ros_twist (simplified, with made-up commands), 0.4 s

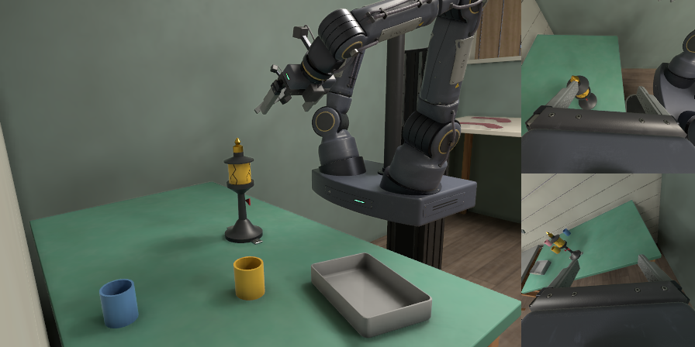R 223 -378 296, 86 20 -46, 5 -95 -32, 110. L 451 97 320, 3 -79 -61, -100 -1 -3, 110. Base. Camera 940 815 375, -48 -84 -24, -86 51 -5

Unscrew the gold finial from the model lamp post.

right_twist: {linear: {x: 0.001, y: -0.001, z: 0.000}, angular: {x: 0.00, y: 0.00, z: 0.00}}
right_gripper: {position: 0.110}
left_twist: {linear: {x: 0.078, y: -0.054, z: -0.026}, angular: {x: 0.67, y: -0.05, z: -0.20}}
left_gripper: {position: 0.050}
cmd_vel: {linear: {x: 0.000, y: 0.000}, angular: {z: 0.000}}
